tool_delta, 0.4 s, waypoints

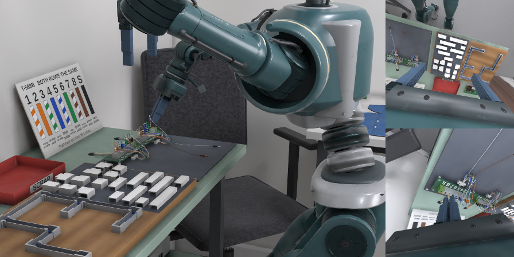R -106 509 1754, -45 87 -19, 40 1 -92, 4. L -108 250 1339, 0 100 0, -35 0 -94, 110. Base. Camera 1376, 0 29 96, 100 -1 0

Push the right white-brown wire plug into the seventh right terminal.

R506500507500500500496 L500500500 B500500500
